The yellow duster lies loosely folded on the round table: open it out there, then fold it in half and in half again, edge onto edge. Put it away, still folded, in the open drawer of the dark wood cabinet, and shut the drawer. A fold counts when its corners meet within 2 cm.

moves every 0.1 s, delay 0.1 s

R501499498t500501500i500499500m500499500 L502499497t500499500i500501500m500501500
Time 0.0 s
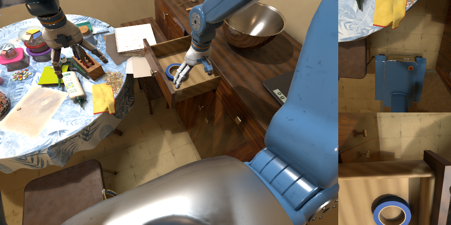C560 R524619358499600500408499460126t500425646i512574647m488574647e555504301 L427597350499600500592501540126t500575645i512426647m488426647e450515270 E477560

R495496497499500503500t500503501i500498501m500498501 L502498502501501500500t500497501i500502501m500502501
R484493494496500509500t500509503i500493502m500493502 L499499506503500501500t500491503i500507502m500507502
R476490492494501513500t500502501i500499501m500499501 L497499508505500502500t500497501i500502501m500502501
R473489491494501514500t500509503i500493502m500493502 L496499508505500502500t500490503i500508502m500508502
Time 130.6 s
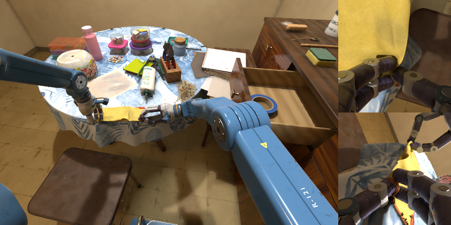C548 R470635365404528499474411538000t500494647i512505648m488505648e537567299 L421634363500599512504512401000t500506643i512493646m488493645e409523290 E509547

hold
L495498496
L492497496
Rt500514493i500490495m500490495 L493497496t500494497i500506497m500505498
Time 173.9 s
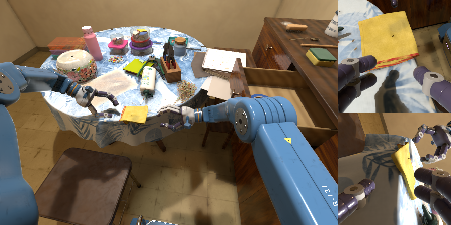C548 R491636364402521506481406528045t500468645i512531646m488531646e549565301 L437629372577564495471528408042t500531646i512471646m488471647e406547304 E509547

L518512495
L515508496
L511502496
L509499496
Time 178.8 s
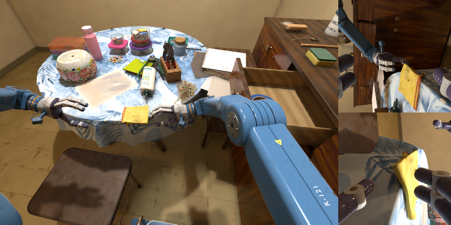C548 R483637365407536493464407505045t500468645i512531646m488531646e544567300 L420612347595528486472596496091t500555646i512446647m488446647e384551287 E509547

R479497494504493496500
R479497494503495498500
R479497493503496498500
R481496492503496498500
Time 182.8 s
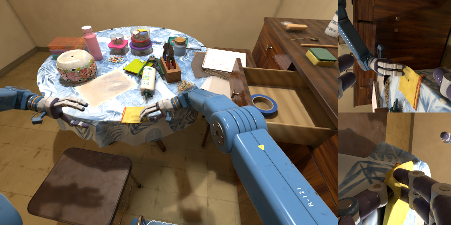C548 R471635365411542486458409494000t500494647i512506648m488507648e537571299 L419612347595527485472596496091t500555646i512446647m488446647e384551287 E509547

R500482491e505513501 L500484496e514492519
R500477491e505507501 L499478496e514487518
R500472491e505502501 L499473496e513483517
R500469491e505499501 L499470496e513482516
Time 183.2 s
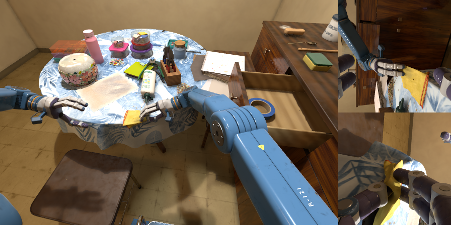C548 R471635365411542486458409494000t500494647i512506648m488507648e537571299 L420611347595528486472596496091t500555646i512446647m488446647e384550286 E509547

R500472490e505502501 L499474496e513483517
R500474491e506504501 L499475495e514483518
R500476490e506506502 L499476495e514483519
R501476490499500501500e506505502 L499474496e515483519
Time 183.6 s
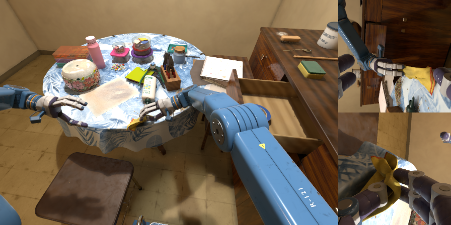C548 R471634364411542486458409494000t500494647i512506648m488507648e537569299 L419610347595528486472596496091t500555646i512446647m488446647e383550286 E509547

R501476490e506507502 L499475496e515484520
R500477490e506508502 L499476496e515484520
R500479489e506508502 L499477495e515484520
R500477489e506506502 L499475496e515483519
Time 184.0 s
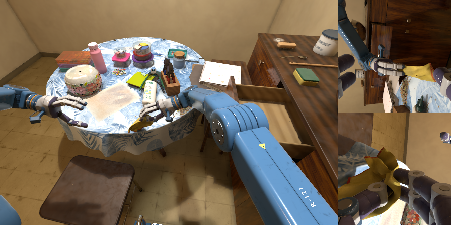C548 R471634364410542486459409494000t500494647i512506648m488507648e537569299 L419610347595528485472596496091t500555646i512446647m488446647e383550285 E509547

R501477489498500500500e506506502 L499474496e515483520
R501479488e506509502 L499476495e515484520
R501480488e506509502 L499477495e515484521
R500479488e506507502 L499476496e516483521
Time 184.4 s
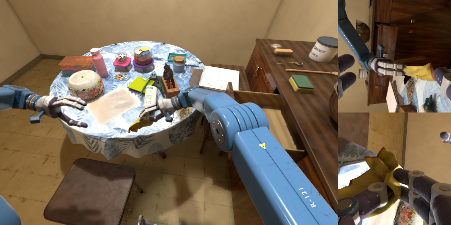C548 R471634364410542486459409495000t500494647i512506648m488507648e537569299 L419610347595528485472596497091t500555646i512446647m488446647e383550285 E509547

R500477488e506506502 L499474496e516482520
R501479487e506508502 L499475495e516483521
R501484487e507514502 L499480495e517486523
R501491487e507521502 L499487495e517492523
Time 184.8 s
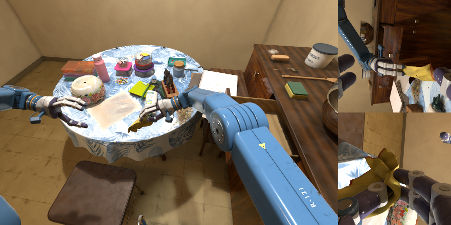C548 R471635364410542486459409494000t500494647i512506648m488507648e537570299 L419611347595527485472596497091t500555646i512446647m488446647e383550285 E509547

L499493496
hold
hold
hold
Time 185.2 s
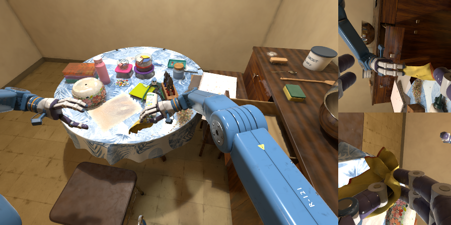C548 R471636364410542486459409494000t500494647i512506648m488507648e537570298 L419612346595527485472596497091t500555646i512446647m488446647e383551285 E509547

hold
hold
hold
hold
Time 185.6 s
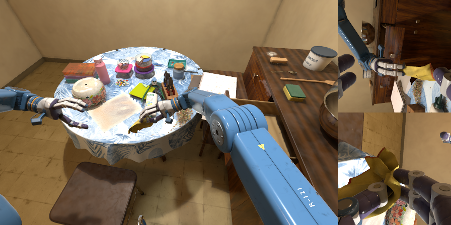C548 R471636364410542486459409494000t500494647i512506648m488507648e537570298 L419612346595527485472596497091t500555646i512446647m488446647e383551285 E509547

hold
hold
hold
hold
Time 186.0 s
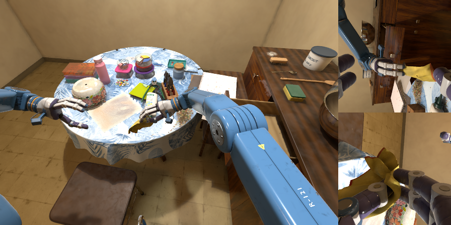C548 R471636364410542486459409494000t500494647i512506648m488507648e537570298 L419612346595527485472596497091t500555646i512446647m488446647e383551285 E509547

hold
hold
hold
hold
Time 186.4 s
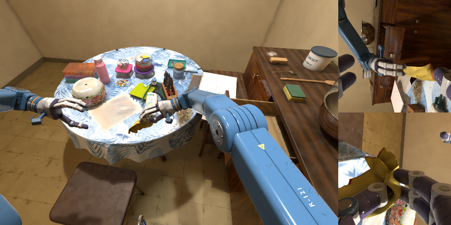C548 R471636364410542486459409494000t500494647i512506648m488506648e537570298 L419612346595527485472596497091t500555646i512446647m488446647e383551285 E509547

hold
hold
hold
hold
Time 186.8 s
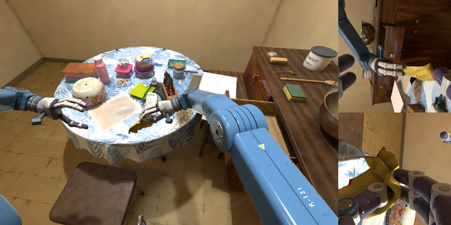C548 R471636364410542486459409494000t500494647i512506648m488507648e537570298 L419612346595527485472596497091t500555646i512446647m488446647e383551285 E509547

hold
hold
hold
hold
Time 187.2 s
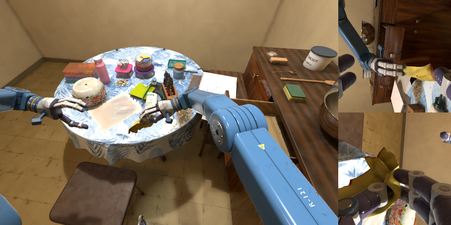C548 R471635364410542486459409494000t500494647i512506648m488507648e537570298 L419612346595527485472596497091t500555646i512446647m488446647e383551285 E509547

hold
hold
hold
hold
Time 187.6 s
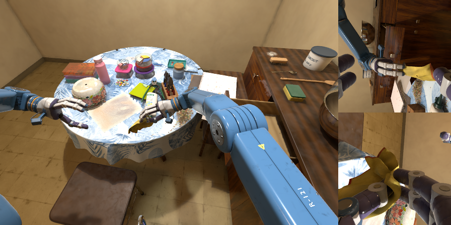C548 R471635364410542486459409494000t500494647i512506648m488506648e537570298 L419612346595527485472596497091t500555646i512446647m488446647e383551285 E509547

hold
hold
hold
hold
hold
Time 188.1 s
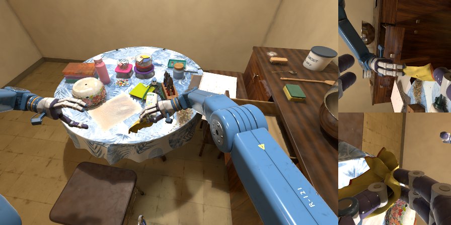C548 R471635364410542486459409494000t500494647i512506648m488506648e537570298 L419612346595527485472596497091t500555646i512446647m488446647e383551285 E509547

R508495486493502494500
R516488485489504488500
R519485484487505485500
R518487483487505486500
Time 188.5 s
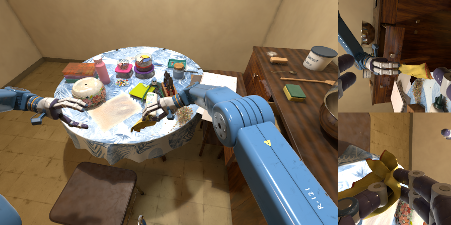C548 R476631363416552486447416506000t500494647i512506648m488506648e536559297 L419612346595527485472596497091t500555646i512446647m488446647e383551285 E509547

R514490485489504489500
R507497488493501494500
hold
hold
